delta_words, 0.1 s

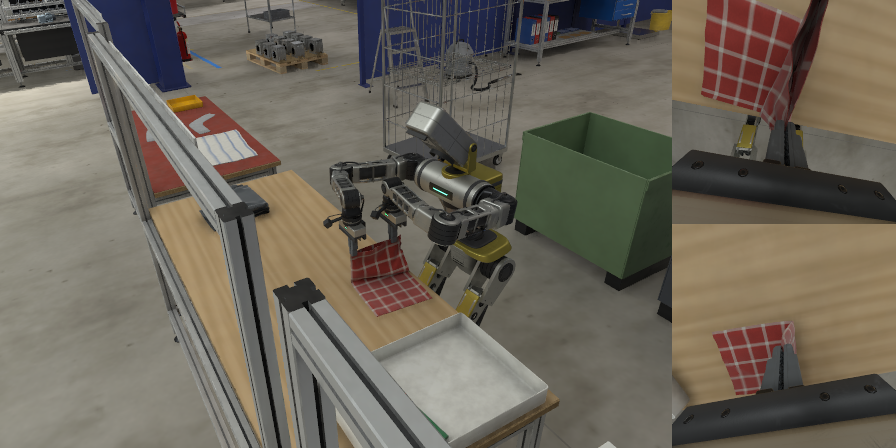R -1 1025 1529, 0 100 0, -46 0 89, 3. L 143 1024 1600, 0 100 0, -46 0 89, 3. Base. Camera 1977, -3 51 86, 100 6 0

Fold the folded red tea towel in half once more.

R left 12 away 22 tipaway 0 open 1 L left 11 away 20 tipaway 0 close 3 B500500500
